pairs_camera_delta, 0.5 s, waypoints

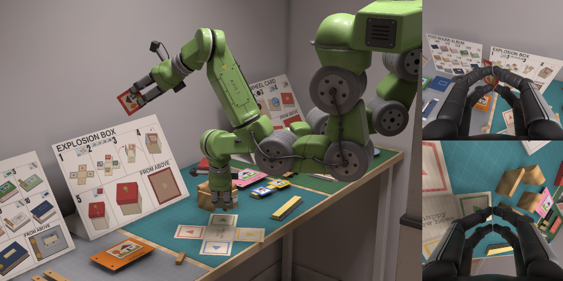R 35 177 1867, 8 66 74, 10 -75 66, 0, tips 18 -5 146, 18 6 146, -18 6 146, -18 -6 146. L -189 -117 1595, -73 44 52, 44 -29 85, 0, tips 19 6 146, 18 -6 145, -18 -5 145, -18 6 146. Base. Camera 833, -1 -95 -32

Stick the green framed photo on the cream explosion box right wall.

R: position x=+0 y=+24 z=+10 rotation rx=-0.2 ry=-0.3 rz=+0.1 grip=+1 thumb thumb_x=+0 thumb_y=+12 thumb_z=-5 index index_x=+0 index_y=-15 index_z=-7 middle middle_x=+0 middle_y=-18 middle_z=-10 ring ring_x=+0 ring_y=+17 ring_z=-9 | L: position x=+0 y=+0 z=+0 rotation rx=+0.0 ry=+0.0 rz=+0.1 thumb thumb_x=+0 thumb_y=-15 thumb_z=-8 index index_x=+0 index_y=+17 index_z=-9 middle middle_x=+1 middle_y=+15 middle_z=-7 ring ring_x=+0 ring_y=-16 ring_z=-8 | base forward=+0 left=+0 turn_left=+0.0
